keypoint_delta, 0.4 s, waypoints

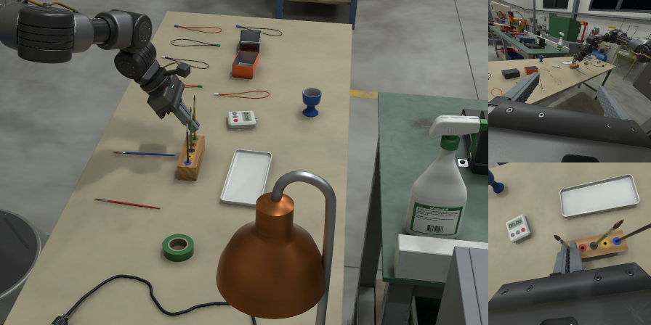R -103 943 1471, 60 80 -6, -11 0 -99, 4. L -481 759 2112, 58 7 -81, -81 2 -58, 110. Camera 1020, 1 58 81, 100 -2 0

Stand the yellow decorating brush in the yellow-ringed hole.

R496459498500501495501501504 L500500500
